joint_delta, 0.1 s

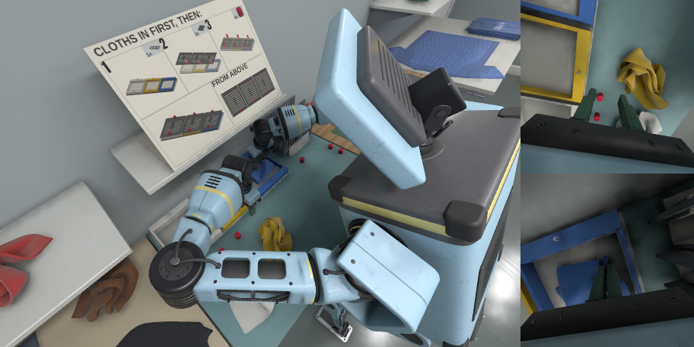R joints 105 6 -94 59 72 -75 62, 640 -35 34, 24 -3 -97, -10 -99 1, 4. L joints 125 50 -103 118 94 -83 -23, 438 220 132, -1 0 -100, -100 0 1, 40. Torso joints 428. Base. Camera 61 455 821, 50 -42 -76, -72 -69 -9

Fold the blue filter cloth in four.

R509502506512503487506498 B500500500
